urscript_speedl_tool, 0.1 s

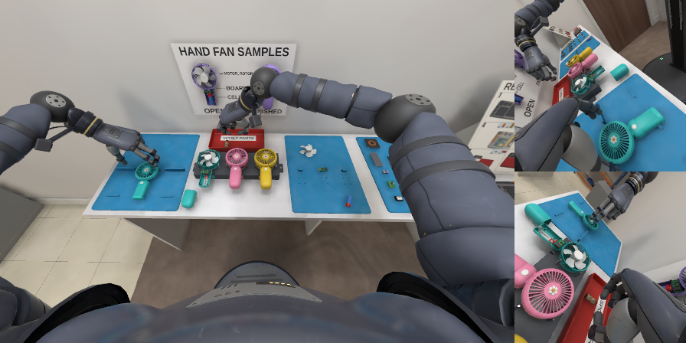R -79 426 460, 4 98 18, -100 3 6, 11, tips 17 28 107, 17 65 108, 7 44 74, -10 41 64, -22 39 59. L -391 448 353, 0 100 0, -100 0 1, 88, tips 15 5 124, 23 -99 125, 6 -99 125, -10 -40 66, -21 -39 59. Base. Head -2 55. Camera 521, 0 82 57, 100 0 0

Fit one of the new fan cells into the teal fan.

speedl(in_tool([0.097, -0.224, -0.022, -0.01, 0.12, 0.19]), a=5) # right
rq_move(226) # right
set_thumb([0.000, 0.000, 0.000]) # right
set_index([0.000, 0.000, 0.000]) # right
set_middle([0.000, 0.000, 0.000]) # right
set_ring([0.000, 0.000, 0.013]) # right
set_little([0.000, 0.000, 0.000]) # right
speedl(in_tool([0.000, 0.000, 0.000, 0.00, 0.00, 0.00]), a=5) # left
rq_move(20) # left
set_thumb([0.000, 0.000, 0.000]) # left
set_index([0.000, 0.000, 0.000]) # left
set_middle([0.000, 0.000, 0.000]) # left
set_ring([0.000, 0.000, 0.000]) # left
set_little([0.000, 0.000, 0.000]) # left
set_base([0.000, 0.000, 0.00])
set_head([0.00, 0.00])
